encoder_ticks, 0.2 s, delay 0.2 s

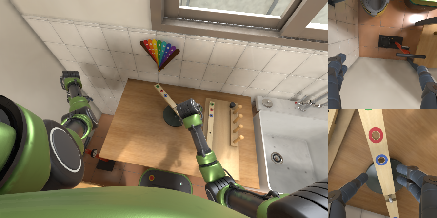R joints -30 0 105 -35 -90 -101, 472 -57 115, 7 13 -99, -64 77 5, 52, tips 0 -35 145, 12 34 147, -12 34 147. L joints 41 33 50 -27 -113 -45, 442 594 63, 0 0 -100, -100 0 0, 126, tips 0 75 145, 12 -74 147, -12 -74 147. Torso joints 741. Camera 97 15 908, 46 9 -88, 19 -98 0
1709,2048,3243,1648,1022,894,52,0,-35,145,12,34,147,-12,34,147,2512,2420,2619,1740,765,1540,126,0,75,145,12,-74,147,-12,-74,147,741

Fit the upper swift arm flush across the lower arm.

1723,1978,3311,1608,927,1358,53,0,-36,145,12,35,147,-12,34,147,2512,2420,2617,1740,765,1540,126,0,75,145,12,-74,147,-12,-74,147,741
